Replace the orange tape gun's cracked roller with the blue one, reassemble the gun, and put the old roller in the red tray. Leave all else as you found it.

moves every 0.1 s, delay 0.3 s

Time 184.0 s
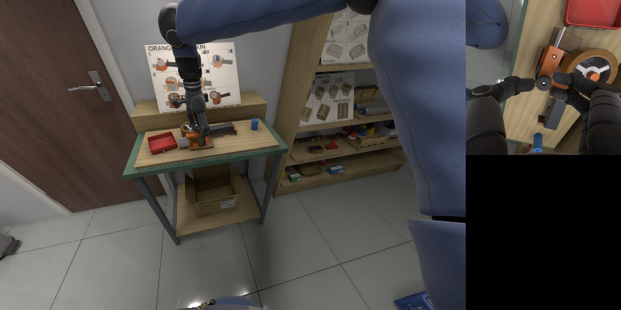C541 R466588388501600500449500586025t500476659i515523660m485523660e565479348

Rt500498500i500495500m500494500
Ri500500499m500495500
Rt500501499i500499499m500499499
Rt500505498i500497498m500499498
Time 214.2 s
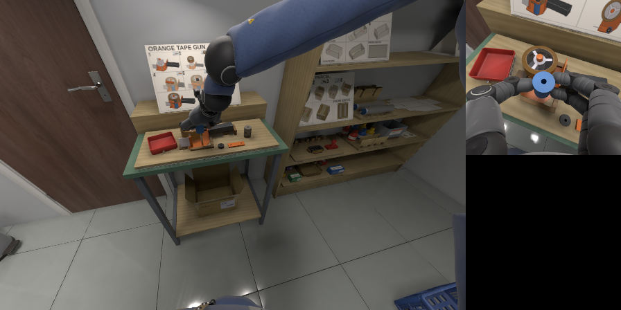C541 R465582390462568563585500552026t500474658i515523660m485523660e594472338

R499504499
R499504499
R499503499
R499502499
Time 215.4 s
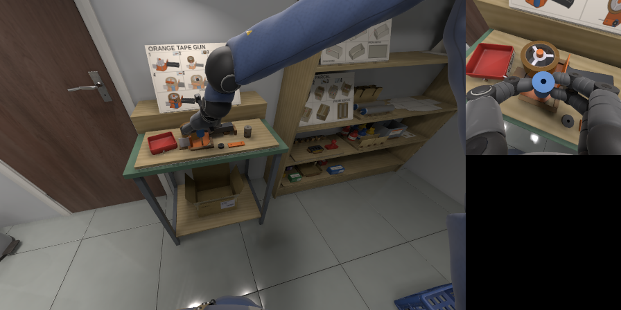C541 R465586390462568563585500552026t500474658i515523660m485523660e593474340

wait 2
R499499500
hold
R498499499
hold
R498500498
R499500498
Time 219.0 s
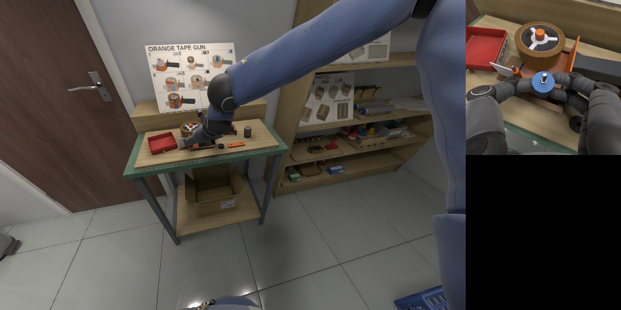C541 R465599390462568563585500552026t500474658i515522660m485523659e590483346

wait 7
R499500499t500505498i500496498m500495498
R499501499t500502500i500499500m500498500
Rt500499500i500501500m500501500
Rt500498500i500502500m500502500
Rt500496500i500503500m500504500
R500498499
R504490492499501500500i500502500
R509482484497503501500t500500499i500502500
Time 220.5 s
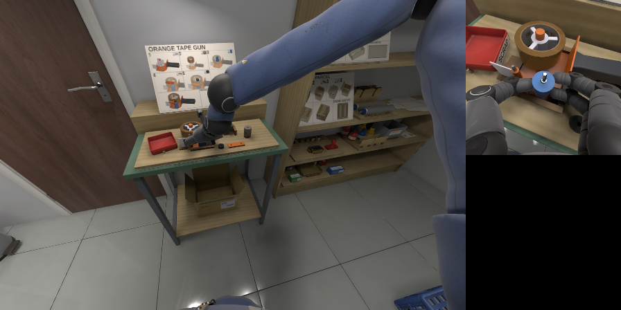C541 R465600389462568563585500552030t500472658i515524660m485524660e590483346

R516479482490509505500t500501500i500502500m500501500
R523480486483517508500
R525488493479522510500m500501500e525493487
R524496501477525510500e522500492
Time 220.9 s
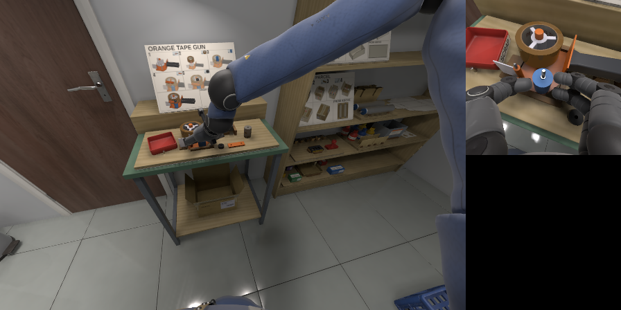C541 R468595385463569562587503550035t500470658i515527660m485527660e595478342

R523500505476527509500e518505496
R523500506477529507500
R523499505478530506500
R523499505479530505500
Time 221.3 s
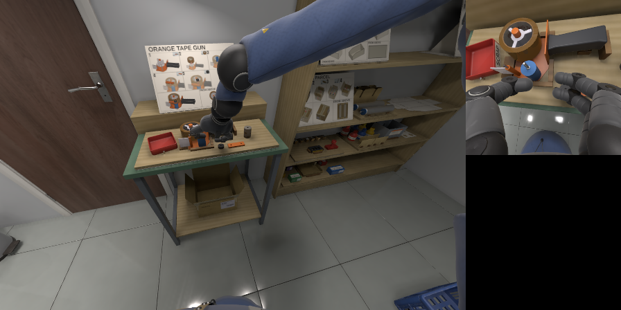C541 R479592384470582549595527514035t500470658i515528660m485528660e604477338

R524500505480531503500e505505501
R523500505481532502500e501504502
R522500505482532500500
R522501505483532498500
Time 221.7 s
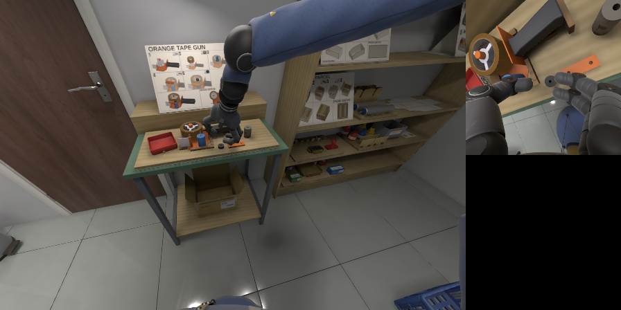C541 R489592385480592532588532464035t500471658i515528660m485528660e608479338

R520505505484533497500
R516509504485533496500
R510512503488528495500e482509513
R504512501492520495500e479500508
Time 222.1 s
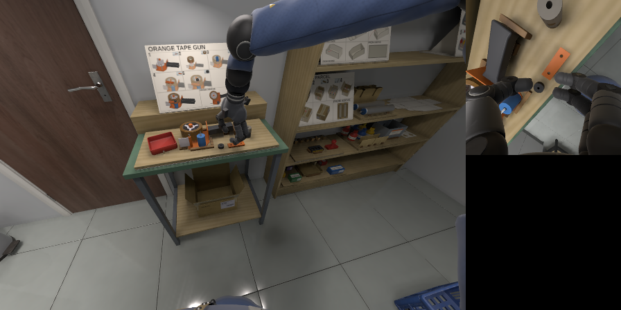C541 R499593387491599514559517421035t500471658i515528660m485528660e607482340

R500507500496511496500e484497504
R499501499e493499502
Re499501501
R500500499500500500500
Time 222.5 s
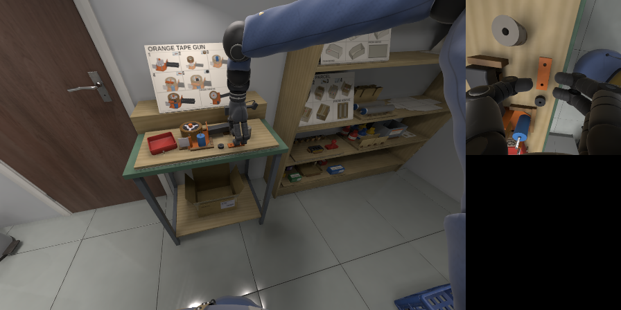C541 R504598388499600500527501404035t500471658i515528660m485528660e600483343

R499501499
R499506500500499500500
R500512500
R500515500
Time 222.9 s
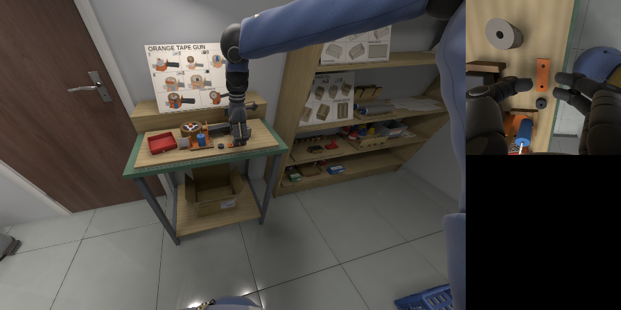C541 R504599388500600500526500403035t500471658i515528660m485528660e600483343

R499512500
R499506499
hold
R499499499
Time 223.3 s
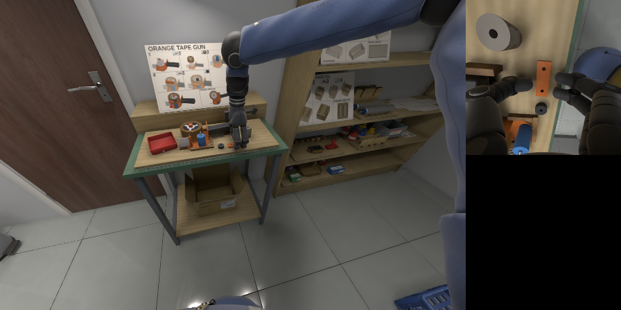C541 R504604388500600500527500404035t500471658i515528660m485528660e600486345

hold
Rt500504500i500496500m500496500
Rt500505500i500495500m500495500
Rt500505500i500495500m500495500
